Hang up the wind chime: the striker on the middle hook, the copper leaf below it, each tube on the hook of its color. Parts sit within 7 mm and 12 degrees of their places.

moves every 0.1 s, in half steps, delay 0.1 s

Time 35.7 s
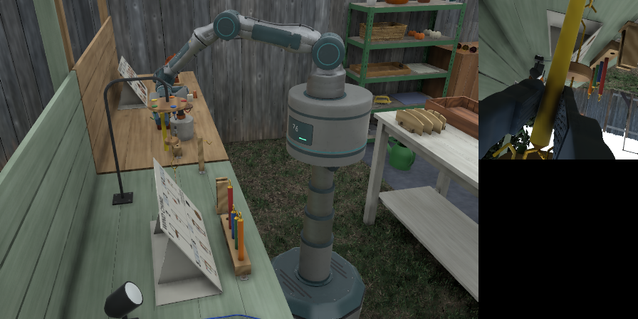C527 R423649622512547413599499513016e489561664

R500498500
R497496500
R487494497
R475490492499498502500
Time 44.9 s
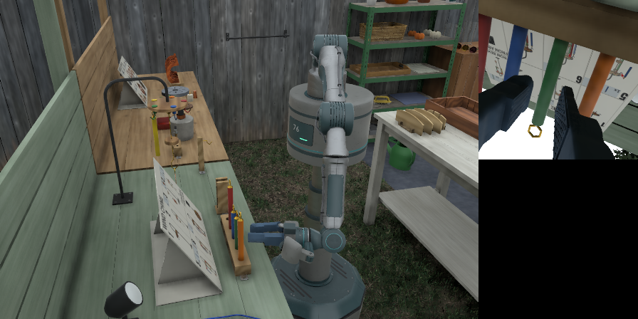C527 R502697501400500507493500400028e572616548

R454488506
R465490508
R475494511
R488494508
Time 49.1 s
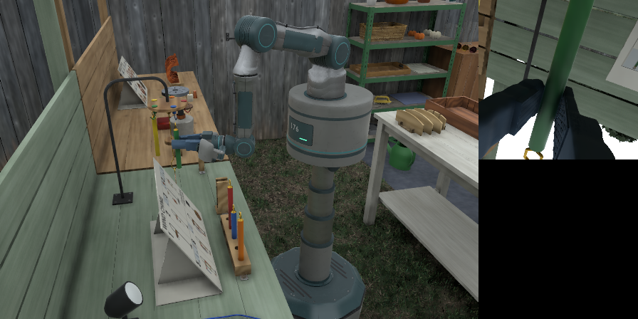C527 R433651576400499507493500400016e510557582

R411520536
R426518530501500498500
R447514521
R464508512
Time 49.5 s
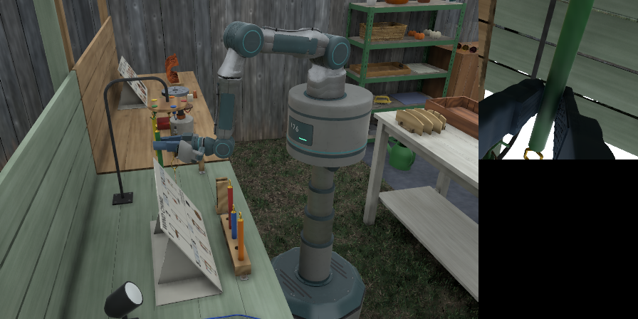C527 R417655582400500508492500400016e502563591

R482502506
hold
hold
hold
hold
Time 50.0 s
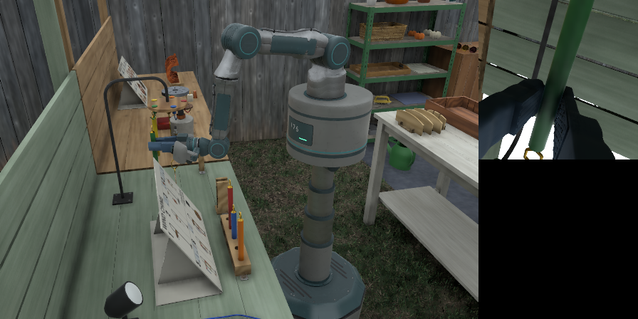C527 R415655583400500507493500400016e501564592

hold
R502498501
R502500501
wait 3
R492486506500502500500
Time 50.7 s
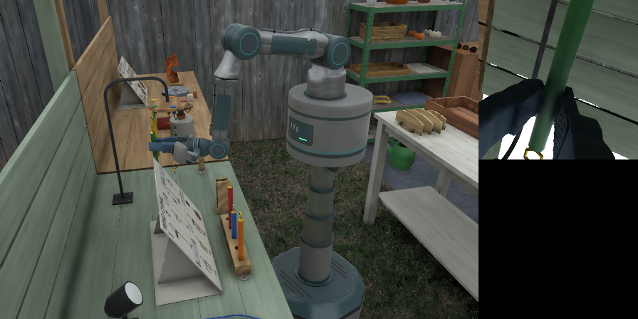C527 R415656583400500507493500400016e501564592

R485474511
R479462519
R480458525
R488466527
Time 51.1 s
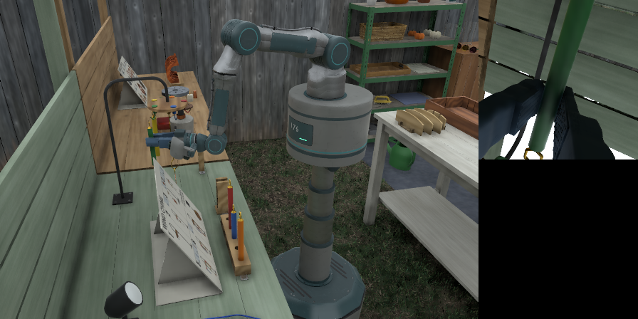C527 R411650586400500508492500400016e500559595

R502482525
R514498524
R516504521
R513508519
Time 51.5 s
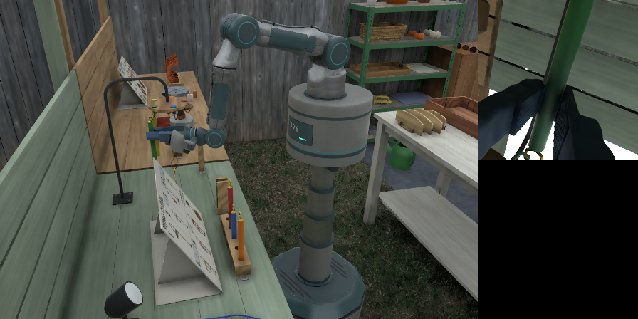C527 R413648590400500508492501400016e500557598

R510512516
R508514512
R508514509
hold
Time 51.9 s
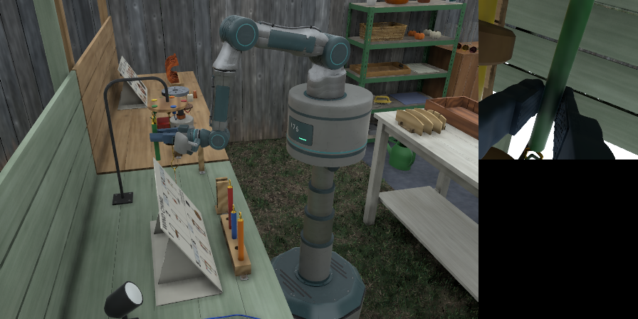C527 R415651592400500508492501400016e499558598

hold
hold
R500498503500498500510
R500498503500498500505
hold
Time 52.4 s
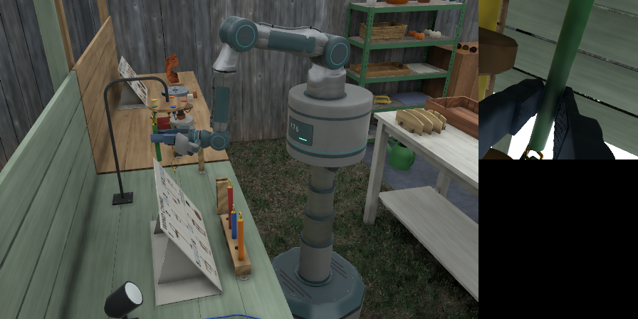C527 R415652592400500507493501400024e499559598

hold
hold
hold
R499498502499500502507
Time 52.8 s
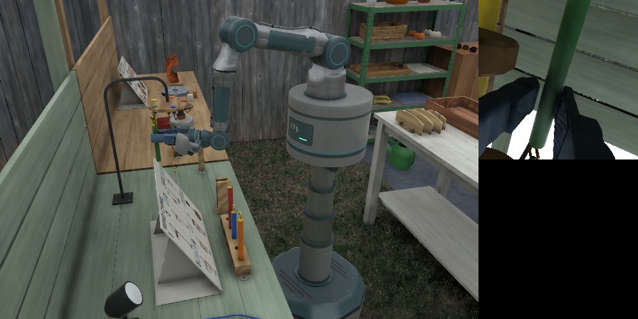C527 R415652592400500507493501400021e499559598

R498498496
hold
R500496497
hold
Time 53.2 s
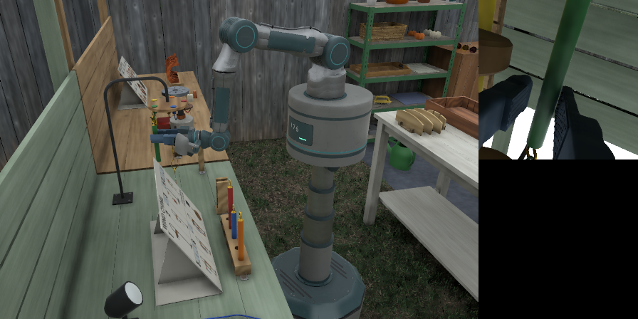C527 R415652592400499507493500400028e499560598

hold
hold
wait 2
R516498503
R536498501
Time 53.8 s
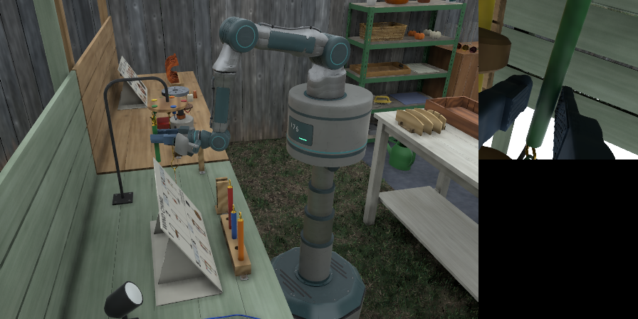C527 R416652592400500507493500400028e499559597

R561496495500502497500
R577494491498502496500
R588490474499502489500
R589486454498504480500
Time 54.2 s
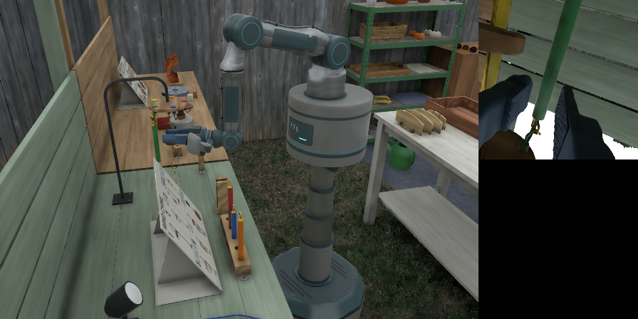C527 R429651590400502508492500400028e503556593

R589482436498506475500
R587486429498508475500
R584492426498508477500
R583496424498506477500
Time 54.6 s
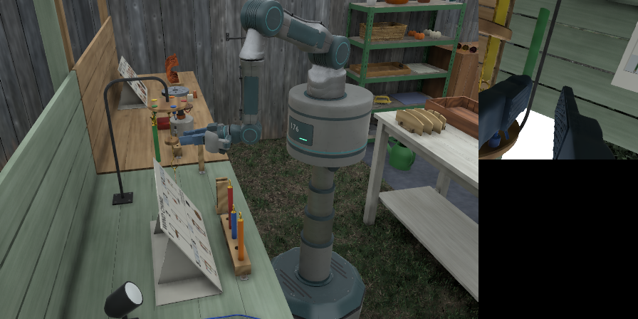C527 R449649574403520512488500401028e522542578

R582498422498504477500
R580500421497504479500
R579504420497504482500
R580506418497504482500
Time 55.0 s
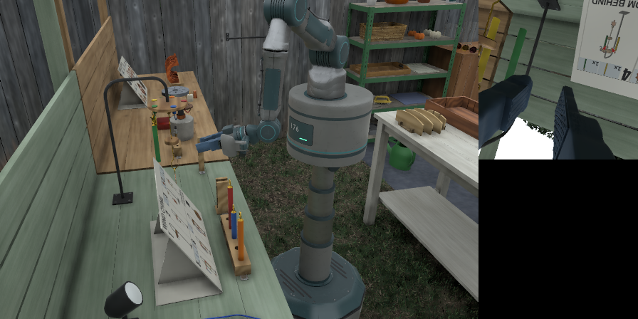C527 R466649557407534514485500401028e538535569

R579508417497504482500
R576512417497504482500
R573516418497504482500
R571518416497504482500
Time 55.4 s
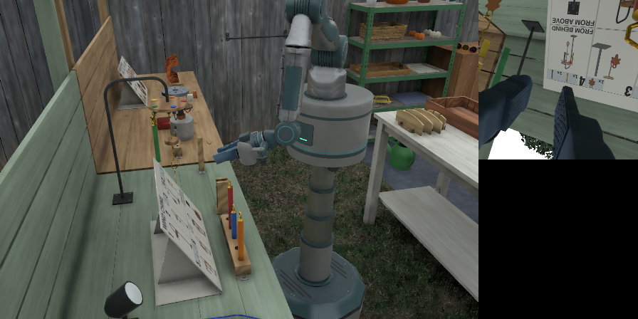C527 R482652539412545516482500402028e552534562

R570520415497504482500
R567524412497504482500
R562528411497504482500
R561532410495504481500
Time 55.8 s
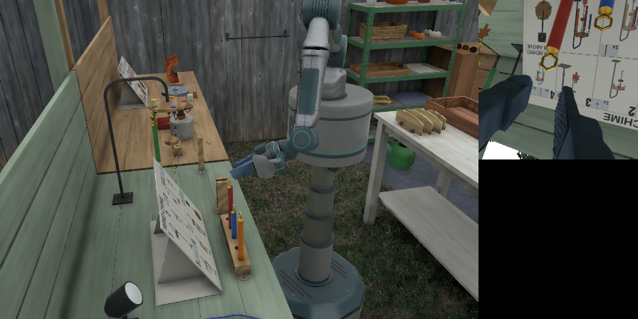C527 R497658521419556518478500402028e561539556

R555536408495504481500
R549540408494502482500
R542544408494502482500
R536546408494504482500
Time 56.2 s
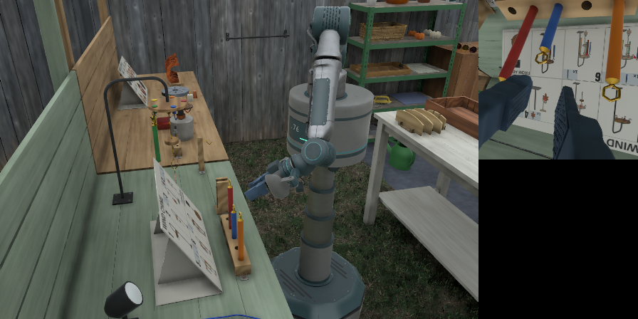C527 R508666501428567518476500403028e566550550

R525546419494504482500
R516542433494502485500
R508530452496502489500
R504520470496500492500
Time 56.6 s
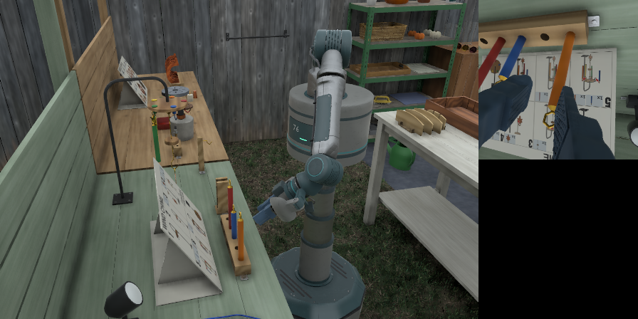C527 R512675486436574519473500404028e567565546

R500508487
hold
hold
hold
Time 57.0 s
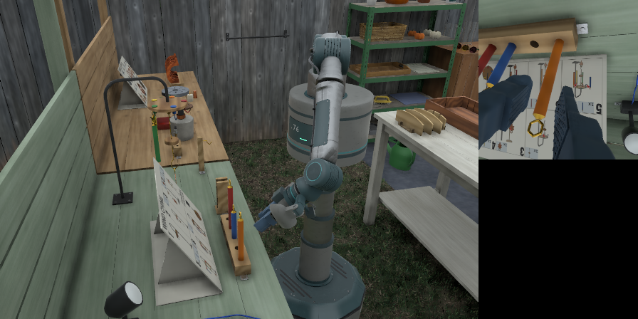C527 R512676484437576518473500404028e567567546

hold
hold
R497496503
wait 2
R500496503
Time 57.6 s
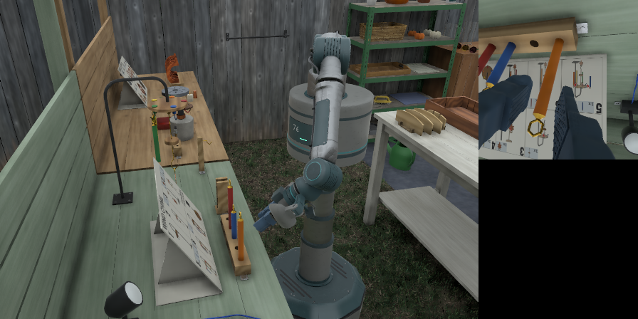C527 R512676484437576517473500404028e566567546

hold
R493502505
R481510508
R465522515
R449530518
R445530520
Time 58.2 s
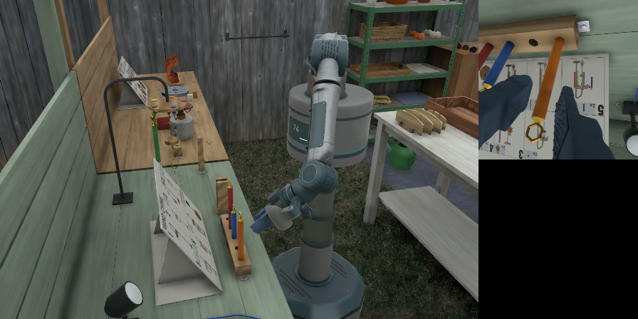C527 R507680485437576518473500404028e562570546

R452528517
R462520515500500500500
R472514516
R483506514
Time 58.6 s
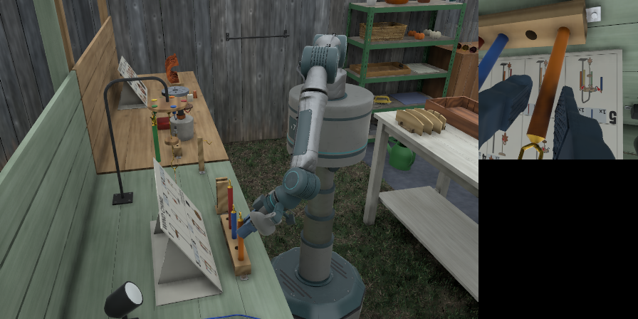C527 R498686488437576518473500404028e557575547

hold
hold
hold
R500496503500500500484
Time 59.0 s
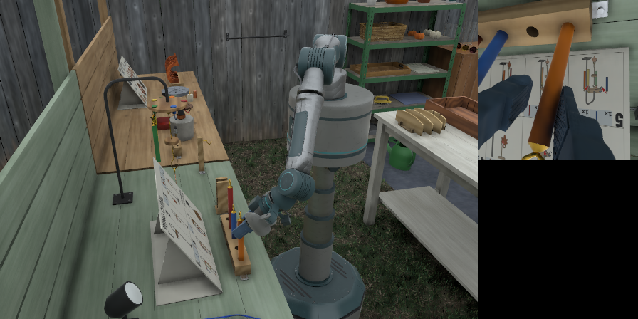C527 R496687489437576518473500404028e557574547

hold
hold
hold
hold
hold
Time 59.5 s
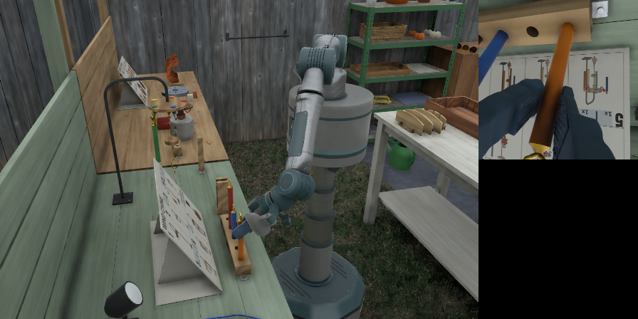C527 R496687489437576518473500404017e557574547

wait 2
R500482503
R500466503
R500448503
R502440507
R510426510500494500500
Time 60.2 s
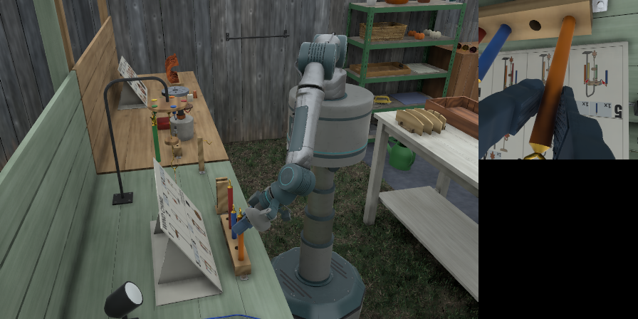C527 R496680489437576518473500404017e557567548

R518418522500488500500
R526414544500478500500
R528420567500472500500
R520430586500468500500
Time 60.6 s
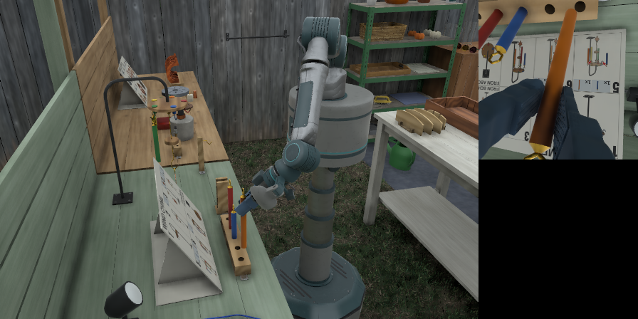C527 R500664495435575509485499401017e560542555

R508442594501470498500
R497454601501470498500
R489460602503472500500
R482468607503472500500
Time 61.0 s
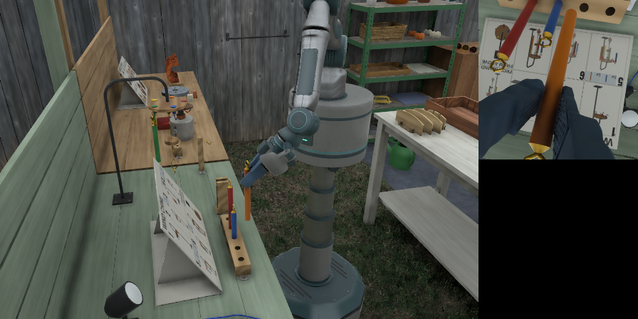C527 R502653515435575494508499400017e559521569

R475474606501474498500
R472478606501476498500
R468482605501476498500
R466484604500476500500
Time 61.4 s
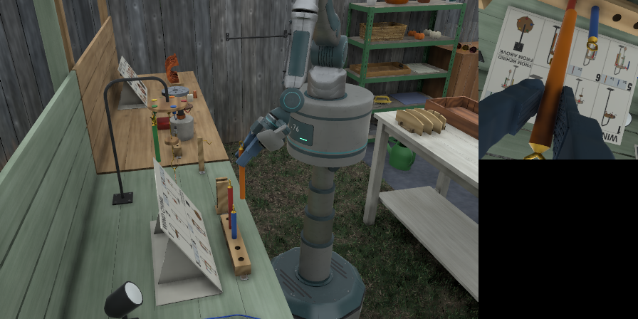C527 R497648536437576482527500404017e553510583

R462488603500478500500
R460490602500480500500
R456492601500480500500
R454494600500480500500
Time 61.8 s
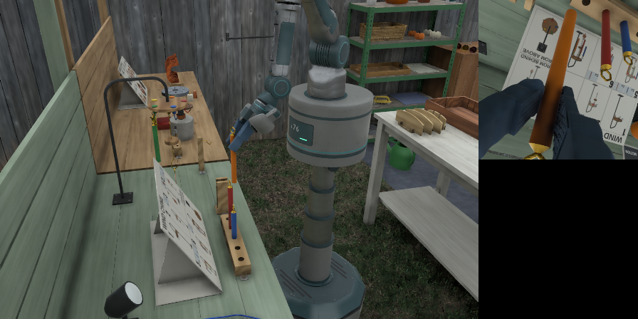C527 R490646555440576474540499408017e545506594

R454496600503480500500
R453496598502480501500
R450496596500480500500
R447496596500482500500
